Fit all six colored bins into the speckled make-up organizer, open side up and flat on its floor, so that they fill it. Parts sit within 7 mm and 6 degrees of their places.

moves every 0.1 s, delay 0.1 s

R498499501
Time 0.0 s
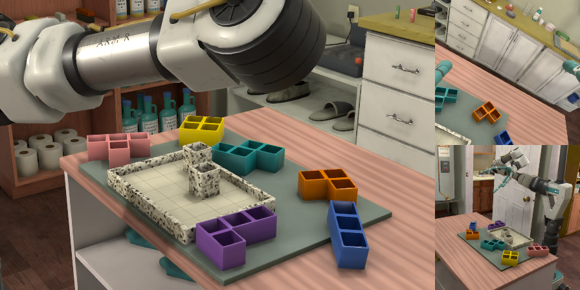C523 R518553519570551550558500419175t500404700i583548700m417548700e508536407

R501503499499499500500t500506500i495497500m505497500
R506510496498498501500t500512500i490494500m510494500
R513520491496496502500t500512500i490494500m510494500
R520530487493494503500t500511500i491495500m509495500
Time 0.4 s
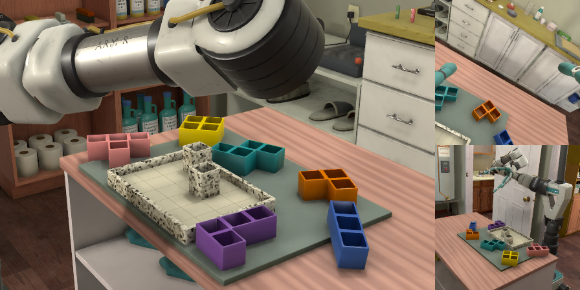C523 R519556518569552550559499419161t500413700i575543700m425543700e507537406

R526537484490491505500t500511500i490495500m510495500
R530543482488488506500t500511500i490495500m509495500
R531544481487485507500t500511500i491495500m509495500
R531544481487484507500t500511500i491494500m509494500
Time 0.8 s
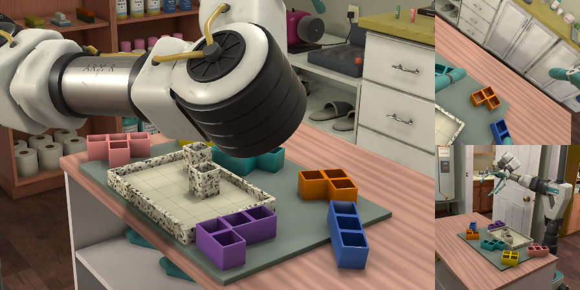C523 R528569513560562551567494426133t500427700i563537700m436537700e502548396

R530542481487483508500t500511500i491494500m509494500
R529540483488482508500t500511500i490494500m510494500
R529539484489481508500t500511500i490495500m510495500
R528538484490481507500t500511500i490494500m510495500
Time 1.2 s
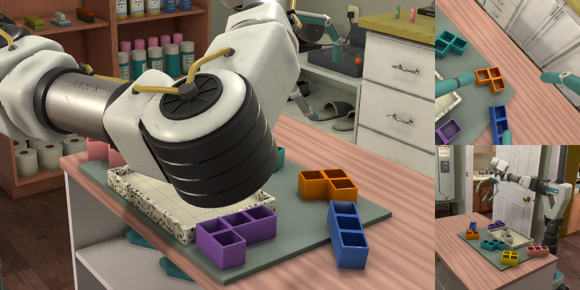C523 R536582508546573551579492440109t500440700i553530700m446531700e496556387

R528539484490481507500t500501500i499500500m501500500
R528540484491480507500t500512498i484491498m516491498
R528542485492480508500t500503500i498499500m502498500
R528544485493480508500t500503500i497498500m503498500
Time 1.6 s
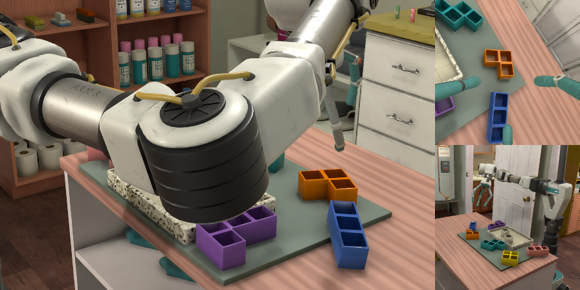C523 R546598501525583550593494463079t500453699i539523699m460523699e494559385

R527547485495480508500
R527551485496480507500e512507512
R523552487497481506500e512505512
R519549489498484505500e512507513
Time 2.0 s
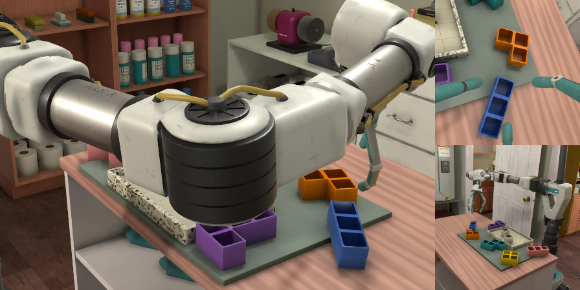C523 R554615496505587549599502485082t500452699i541524700m459524700e498561388

R512541493498488504500
R507532496499492502500
R502521498499495501500
hold
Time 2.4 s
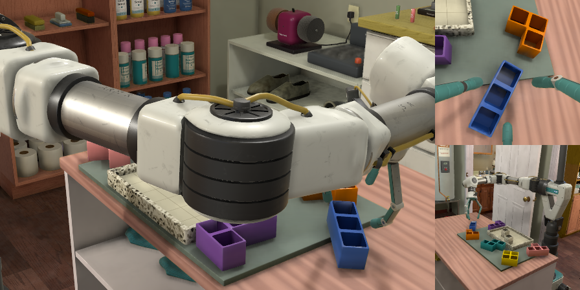C523 R558629494494588547600507498082t500452699i541524700m459524700e501563392

R499503500
hold
hold
hold
hold
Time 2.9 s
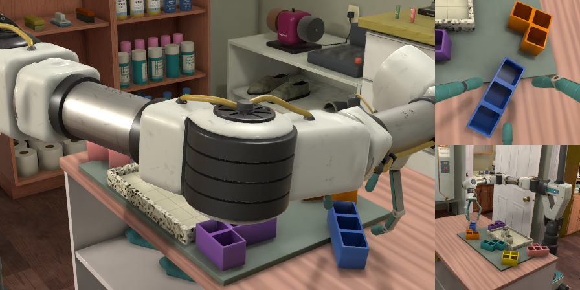C523 R558631493494588547600507500082t500452699i541524700m459524700e502564393

hold
R498497501
R497496501
hold
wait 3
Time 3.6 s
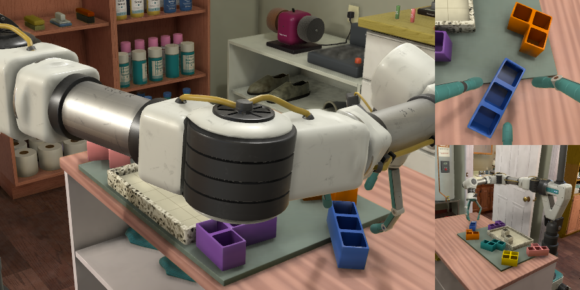C523 R557630494494588547600507500082t500452699i541524700m459524700e502564393

R497506501
R497513502
R496520501
R497522501
R498521501
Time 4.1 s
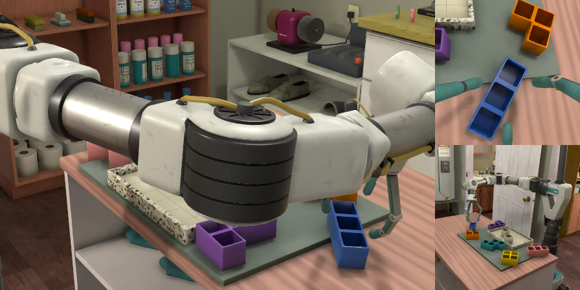C523 R557634494494588547600507500082t500452699i541524700m459524700e502565393

R498519500501501500500t500503500i498499500m502499500
R498515500t500508500i493496500m507496500
R498511500t500512500i490494500m510494500
R498505501500500500500t500512500i490494500m510494500
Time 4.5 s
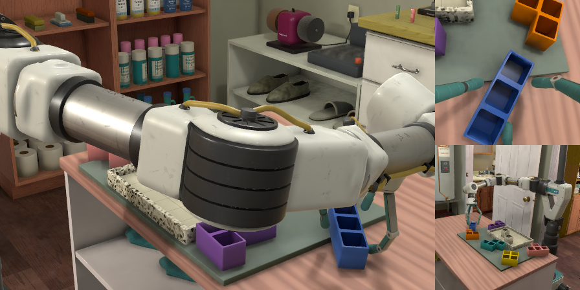C523 R557641494494588547600507499077t500456699i539523700m461523700e502566393

Rt500502500i497498500m503498500
Rt500508499i490494498m510494498
Rt500515496i481488495m519489495
Rt500520495i476486493m524486493
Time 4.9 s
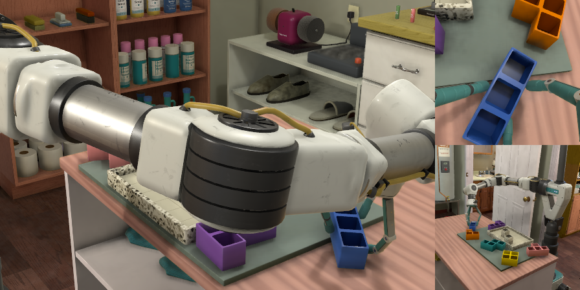C523 R557642494494588547600508499059t500464700i531518700m469518699e502567393

Rt500519495i479486494m521486494
R499494500t500521495i478484493m521484493
R499485500
R498471500i480484494m520483494
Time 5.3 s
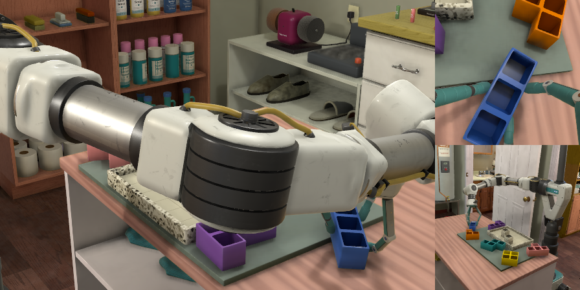C523 R557642494494588547600508499053t500466699i527518699m473518699e502567393

R497457501
R489450505500498499500
R476449513499495499500i481483494
R461458520498493499500
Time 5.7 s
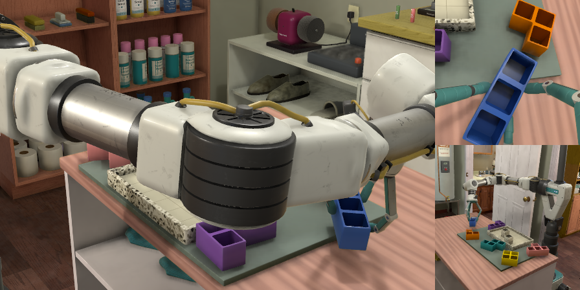C523 R556631494494588547600507500052t500466699i527517699m473517699e501565392

R449469526498492499500e501491501
R443480529498491499500i481482493m519482493
R440488531499489499500
R439493532499488499500
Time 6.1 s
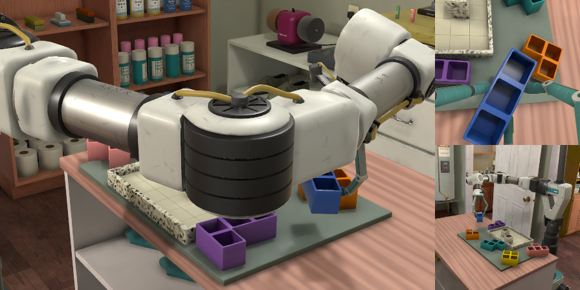C523 R542620502491589545600506508052t500466699i527517699m473517699e502562393

R438496532499487499500i482481494
R438497532498487499500
R438498531498487499500m518482494
R438498532498487499500e517497525
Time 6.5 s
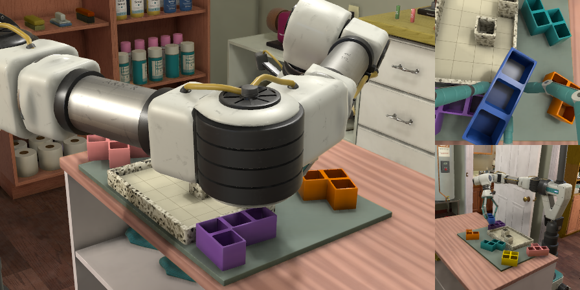C523 R522619512487590542598504521052t500465699i527516699m473517699e505561397

R438498532498487498500e518495527
R438498532499486498500e519494532
R438499531499487498500e519493537
R438500531499487498500i483482494m517482494
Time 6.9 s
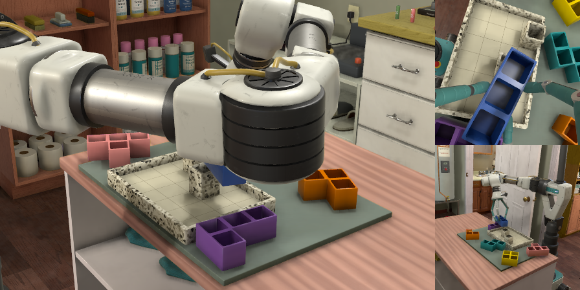C523 R501618522483591538593503536052t500465699i527516699m473516699e512560407

R438502531499488498500
R439506531499489498500
R442511529499490499500
R449516525500491499500e513502547
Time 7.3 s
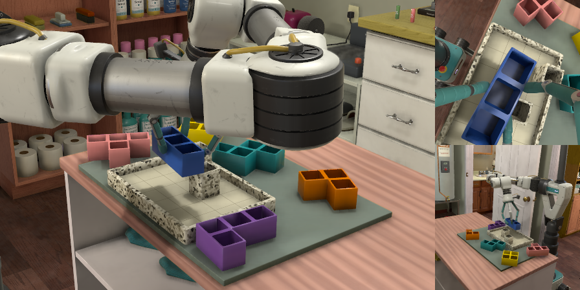C523 R481620533480592534588501548053t500465699i527516699m472516699e519558424

R459521520500493499500i484481494m516482494e509504540
R471523514500495500500
R483522508500497500500
R491517504
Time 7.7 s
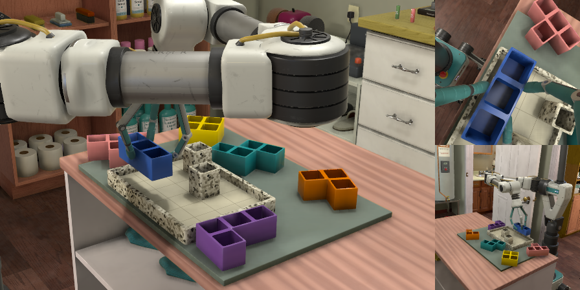C523 R467626540479593531583500556053t500464699i527515699m472515699e523558439

R495510501
hold
Ri485481494m515482494
hold
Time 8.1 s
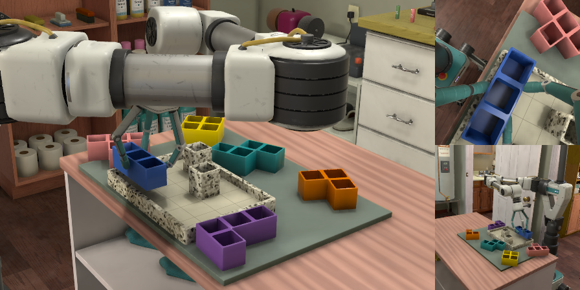C523 R465631541478593531582501557053t500464699i527515699m472515699e524561441

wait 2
R500499502500499500500
R501501503
R501504503
R500508501i486481494m514482495
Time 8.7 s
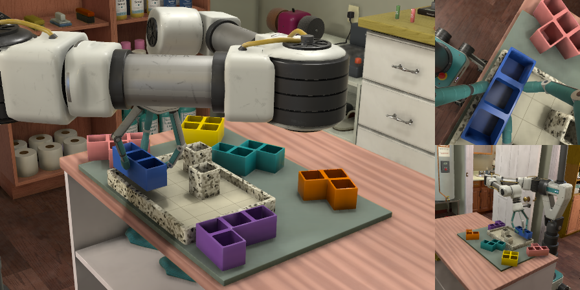C523 R465631541478592531582501558053t500464699i527515699m472515699e524561442

R498512500
R496514500t500517497i489488497m511488497
R496513501t500506499i496495499m504496499
R496510501t500499500i500501500m499500500
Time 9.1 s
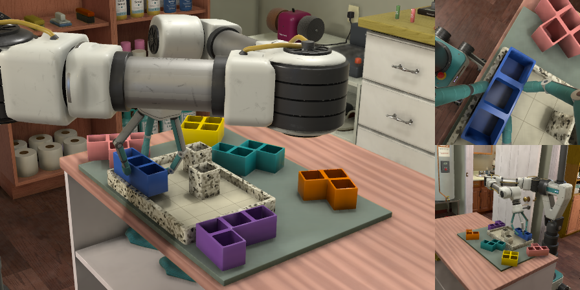C523 R465635541478592531582501558053t500464699i528515699m472515699e524563442

R497506500i501501500m499501500
Rt500499500i501501500m499501500
R498500500t500499500i502500500m498501500
Rt500495500i507503500m494503500
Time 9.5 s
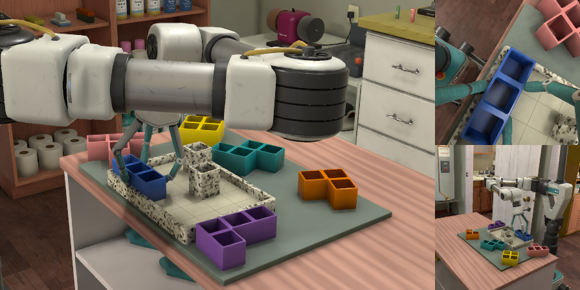C523 R465638542478592531582501558058t500461699i529517699m470516699e524565442

Rt500493500i508504500m493504500
Rt500496500i506504500
Rt500500501
Rt500502500
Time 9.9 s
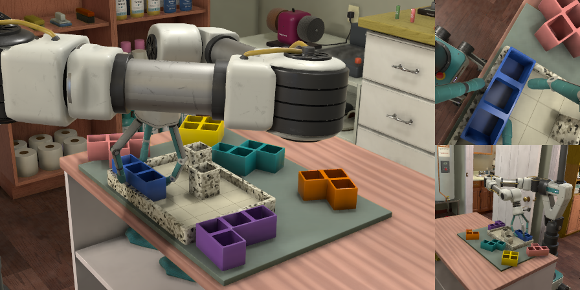C523 R465638542478592531582501558071t500456699i536520699m465520699e524565442

hold
R499500500t500501500
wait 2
R499490501
R500479500t500503500i498499501m502499501
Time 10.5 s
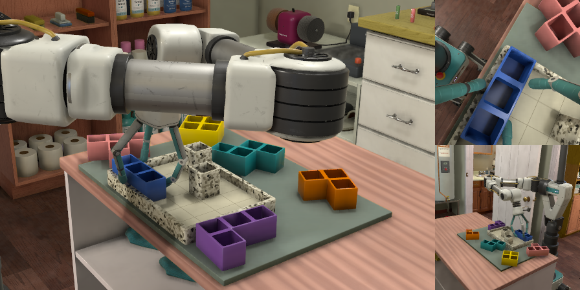C523 R465638542478592531582501558072t500457700i537521699m463521699e524565442

R503465496499502498500t500508500i493496501m507497501e499479492
R506459489497505496500t500512500i490494500m510495500e498472490
R514463479493509494500t500512500i489494500m511494500e496468487
R520474469490514492500t500511500i490494500m510494500
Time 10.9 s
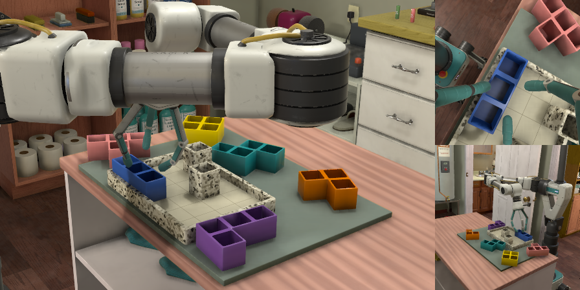C523 R467628539481593530584500555053t500467700i529516700m471517700e524559441

R524484464488517491500t500505499i493496499m507496499
R525491463487519491500t500502500i498499500m501499500
R524494464488520491500t500502499i497499499m503499499
R524496465488520491500t500510498i489494497m511494497
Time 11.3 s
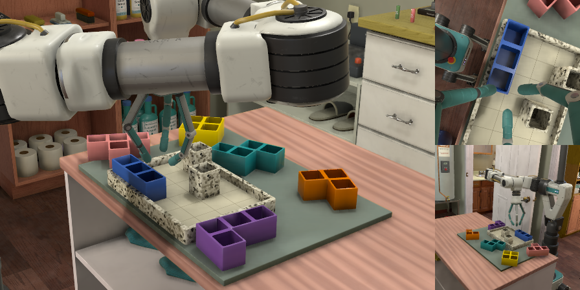C523 R474623529493597521591498541036t500475699i521512699m479512699e522551436

R524497465489521492500t500501500i499500500m501499500
R525498463490522494500t500504500i494496499m506496499e493494475
R527499462492523496500t500495502i506503502m494503502e490498466
R528500460493524497500t500498501e488501459
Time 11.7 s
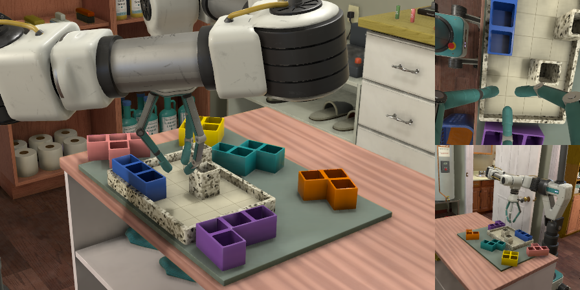C523 R485622514506600508599493516024t500480699i515509698m484509698e520547431

R531502457495524500500e482507450
R533504455496523502500e478513443
R532507456498521505500
R529510460499517505500
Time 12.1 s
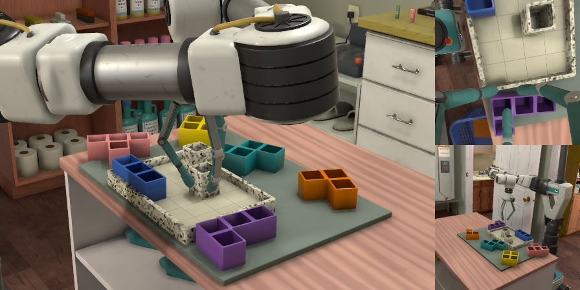C523 R496623500506600501599494489033t500477700i520511700m480512699e515549416

R523513469499513505500
R515514479500509504500
R508511489
hold
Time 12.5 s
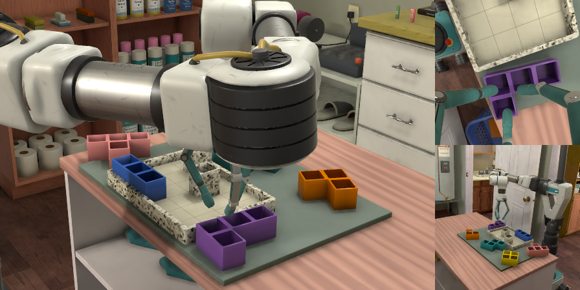C523 R503628489500600500597500475033t500477700i520511700m480512699e508554402

hold
hold
hold
R498505501
R498512501
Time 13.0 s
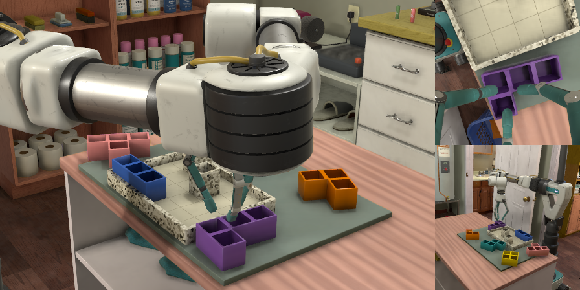C523 R503629489500600500596500474033t500477700i520511700m480512699e507555400

R498517501499501500500
R498519501
R499518501
R499517500t500503500i497499500m502499500
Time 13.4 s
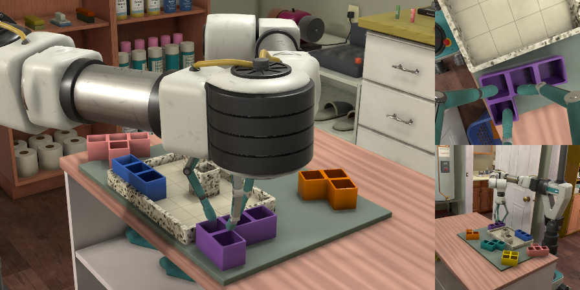C523 R503634489500600500596500473033t500477700i520511700m480512699e508557401

R500514500t500505500i495498500m504498500
R500510500t500505500
R501505500t500505500i496497500m504498500
R501502500t500505500i496497500m504498500
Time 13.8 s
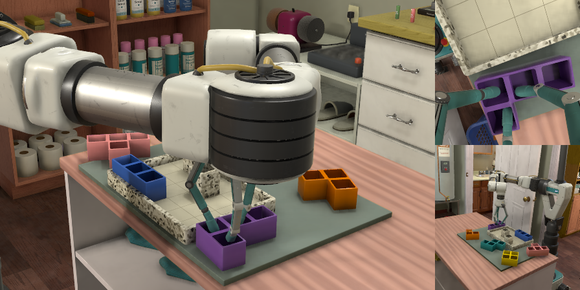C523 R504639489500600499596500473025t500482700i516510700m483510699e508558401

R501500500t500505500i496497500m504498500
Rt500505500i495498500m504498500
Rt500505500i495498500m505498500
Rt500505500i499500500m505498500
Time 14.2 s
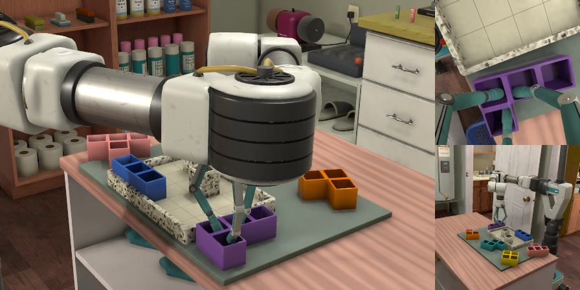C523 R504640489500600499596500473017t500487700i513507700m486508700e508559401

R499499500t500505500m506497500
Rt500505500m507497499
R499494500t500504498i492497497m507497497
R499486501501500499500t500512494i479490492m518490492
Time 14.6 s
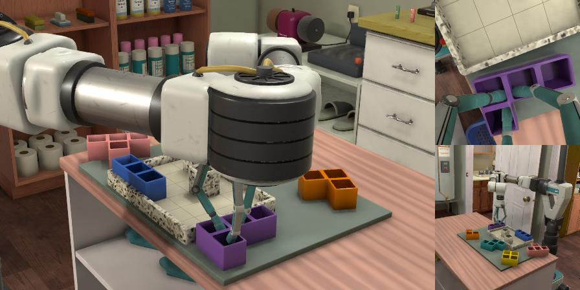C523 R504640488500600499596500473011t500493700i514507700m488507701e508559401

R497474504501499498500t500520490i469483485m529483485
R493461508501499497500t500523489i466482483m532482483e501487503
R488454518502499497500t500522490e506482512
R483454531502498496500t500521491e514478524
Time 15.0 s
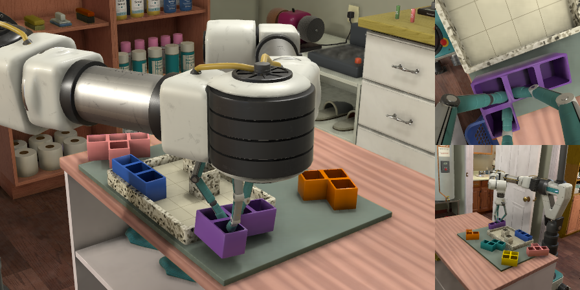C523 R504633489501600500596499473007t500496698i512505700m489506699e508557401

R477461542503498496500e520477540
R472471550503498496500e524478551
R470481555503498497500e524481558
R469488557504497498500e520484560
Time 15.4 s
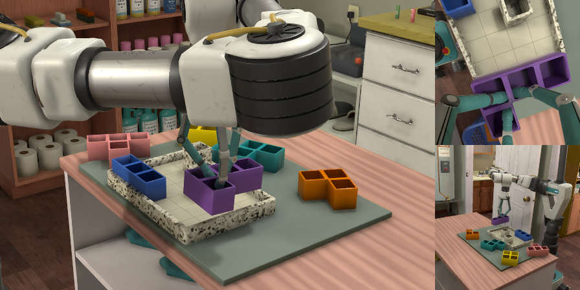C523 R498620501506600503597495475007t500496698i512505700m489506699e514549414

R469493558504497499500e517487562
R469496558504497500500e514489564
R469498558503497501500e510490565
R469499559502497502500
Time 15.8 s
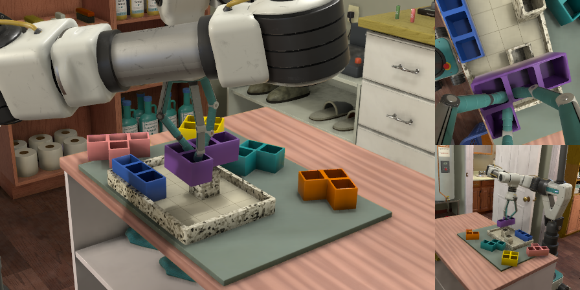C523 R489617521508599507597494478007t500496698i512505700m489506699e521543436

R470500558500497502500
R471501557498498503500
R474501553496498504500
R477502547495498504500t500520492i466484483
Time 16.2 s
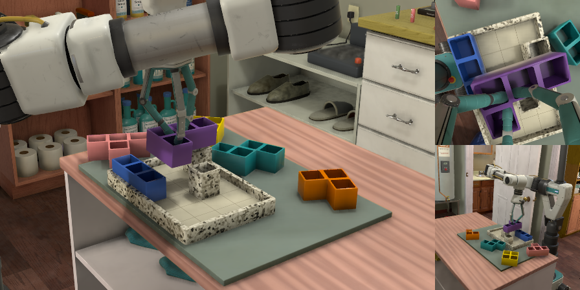C523 R479618540505600507598496481007t500496698i512505700m489506699e522541460

R481504537495499503500e492502546
R486505527496499502500
R490505517
hold
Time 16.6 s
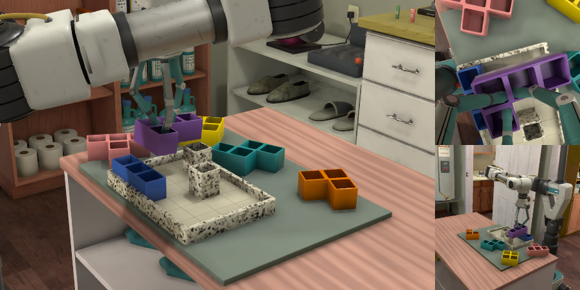C523 R473619554501600501598499483007t500496698i511506700m489506699e520541478

R497501503
hold
hold
R497500500501501497500
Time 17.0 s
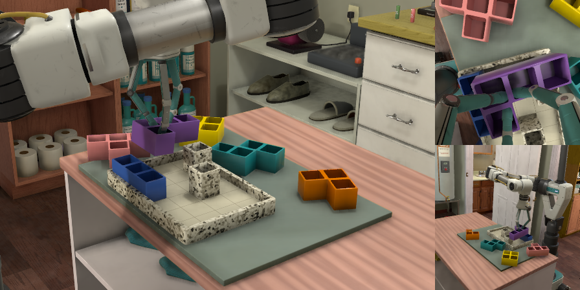C523 R472621555500600500599500483007t500496698i511506700m489506699e519542481

R496501500503502494500
R495502500504502491500
R495502500504502491500
R496504500
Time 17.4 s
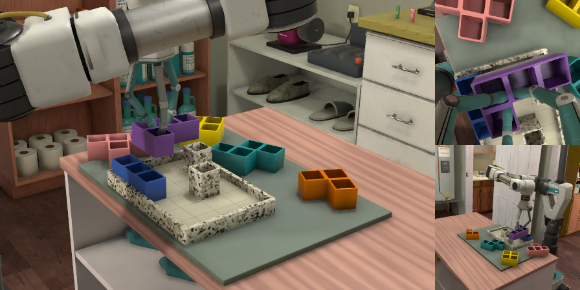C523 R471621556507600503598494481007t500496698i511506700m489506699e518540482

R498506500501501496500
R499509500
R498512499
R498513499500500500500
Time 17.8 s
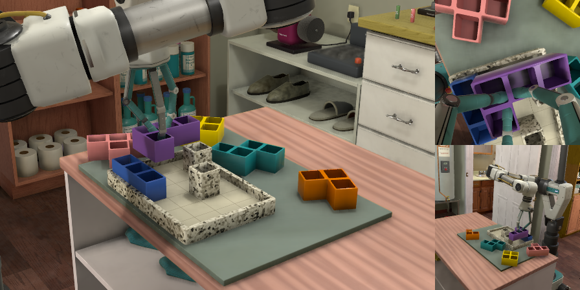C523 R471624556511599504597490480007t500496698i511506700m489506699e518539484

R498514498
R498514498
R498515497
R498514498
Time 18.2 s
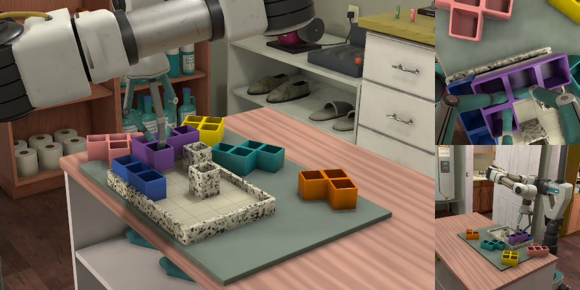C523 R471629555511599504597490480007t500496698i511506700m489506699e518542484

R499514499
R498513500
R498513501t500515494i473488488m524486489
R498510502t500505498i491496497m509495497e500503502
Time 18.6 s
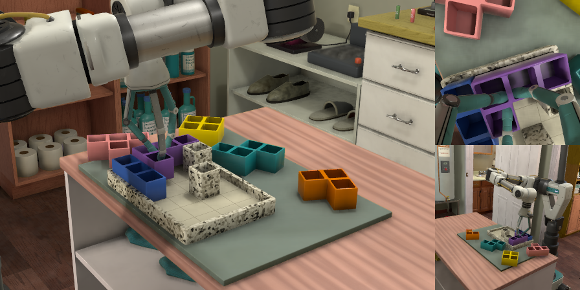C523 R471634554511599504597490480007t500496698i511506700m489506699e519545485

R498507502t500499500i501500500m499500500
Rt500499500i501501500m499501500
R499501500t500498500i501501500m499501500
Rt500498500i501501500m499501500
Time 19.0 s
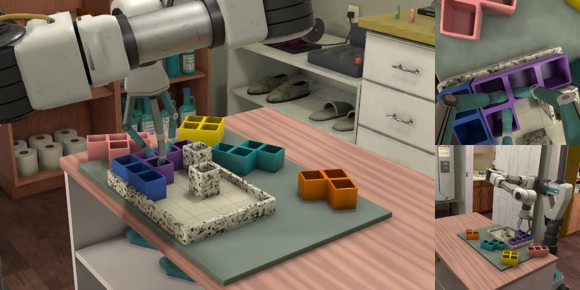C523 R471637555511599504597490480011t500494698i514507700m487507700e518546486

Rt500492500i504503499m496503499
Rt500487501i506505500m493504500
Rt500490501i506505499
Ri502502500m499501500
Ri499499500m502499500
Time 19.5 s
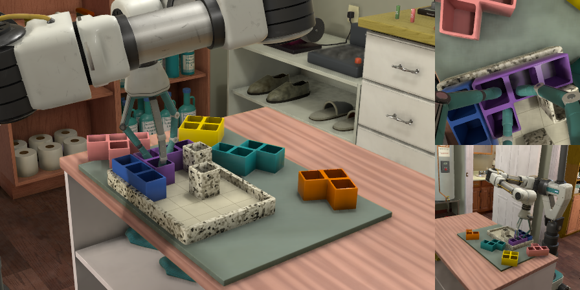C523 R471637555511599504597490480028t500482699i519511700m481511700e519546486

R498498500i497498500
R498493500
R497485501
R499474501501502500500t500496500i503502500m497502500
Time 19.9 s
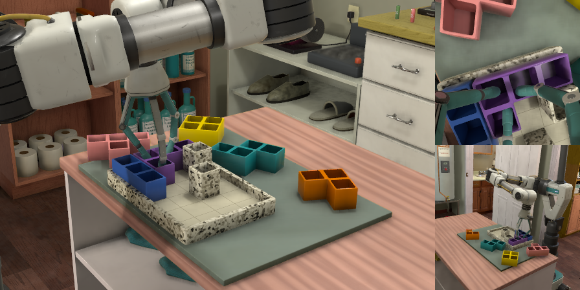C523 R471636555511599504597490480026t500481699i517510699m483510700e519546486

R504463502503504500500
R513461505506509500500
R523469507509513500500t500499500
R530481509512517500500
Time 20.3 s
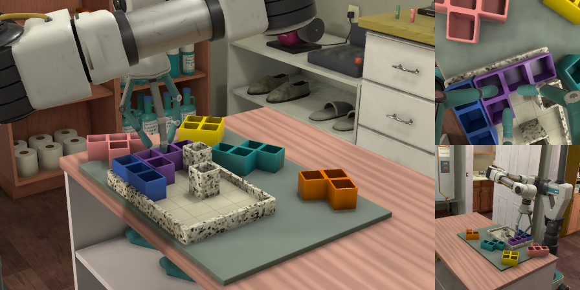C523 R472627556511599507597491476033t500477699i520512699m480512700e519541482

R533489510513519500500
R533494510513521500500
R531496509513521500500
R530497510512522501500e505504476
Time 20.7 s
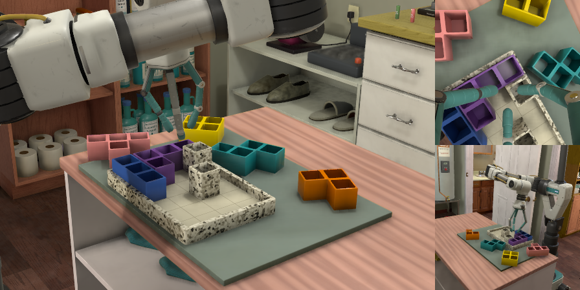C523 R482622559513598516591495458034t500477699i520512699m480512700e521541472

R530498510511522502500e504504479
R530498511509522503500
R531499511507523504500
R531500511504523506500
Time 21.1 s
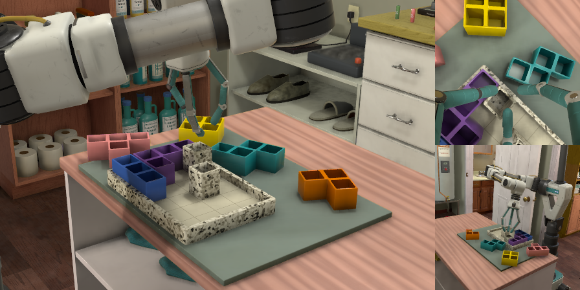C523 R494621563517595526575505434034t500477699i520512699m480512700e522542466

R532501512501523507500
R532501512498522508500
R531502513495521509500
R531503513493520510500
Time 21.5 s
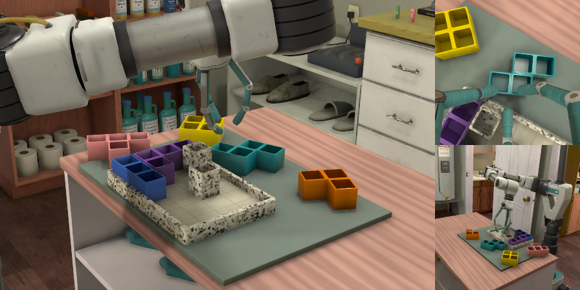C523 R505621567516596524555511417034t500477699i520512699m480512700e523544466

R530505513490519511500
R528508513489517511500
R524511511489514510500
R518512509490511507500
